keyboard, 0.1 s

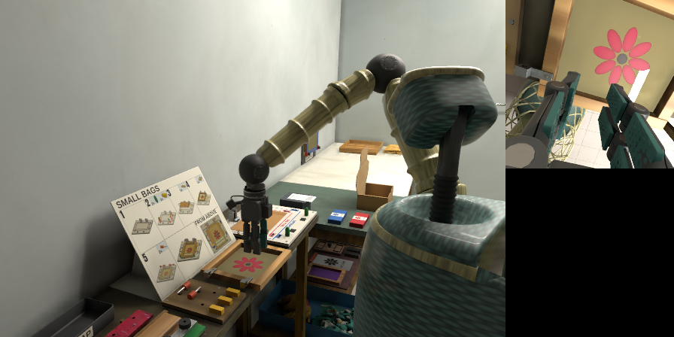R 5 512 1066, 1 100 0, 43 -1 90, 35. Camera 595, 0 25 97, 100 1 0

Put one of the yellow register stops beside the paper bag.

> a10 s21
